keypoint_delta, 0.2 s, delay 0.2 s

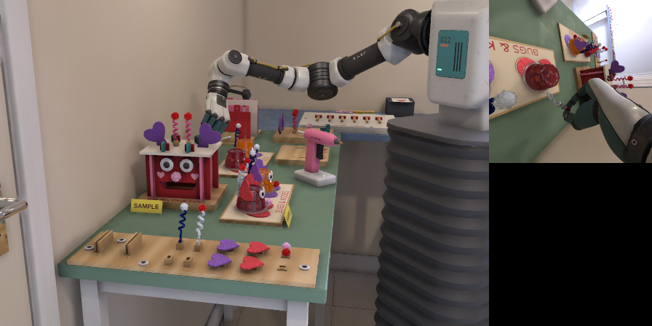R -104 347 1495, -45 89 -11, 39 9 -92, 0, tips 16 36 123, 16 56 125, 6 45 63, -10 43 56, -22 42 51. Base. Camera 434, 0 27 96, 100 0 0

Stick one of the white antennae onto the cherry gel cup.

R487501494520499578493501567t501508497i501491497m500500500r500500500l500500500 B500500500
